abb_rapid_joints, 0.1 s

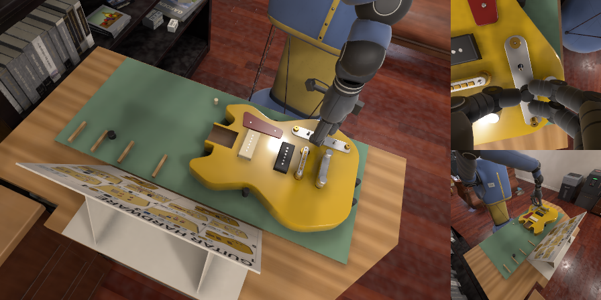R joints 122 -1 -109 102 -60 29 18, 606 240 82, -6 6 -100, -100 4 6, 7, tips 0 -17 159, 15 12 161, -15 14 160. Torso joints 552. Base. Camera 1154 244 716, -47 -24 -85, -56 82 8
MoveAbsJ [121.6,-0.8,-109.1,102.1,-59.7,29.1,18.1], vmax, fine, tool0;
g_MoveTo 7.4;
Set_thumb [0.0,-16.8,158.5];
Set_index [15.2,12.0,160.7];
Set_middle [-15.2,14.3,160.5];
Set_torso [551.7];
Set_base [0.0,0.0,0.0];

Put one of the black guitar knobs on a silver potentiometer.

MoveAbsJ [121.4,-0.9,-109.2,102.2,-59.7,28.9,18.1], vmax, fine, tool0;
g_MoveTo 0.0;
Set_thumb [0.0,-9.5,155.1];
Set_index [15.2,6.1,157.5];
Set_middle [-15.2,3.4,153.7];
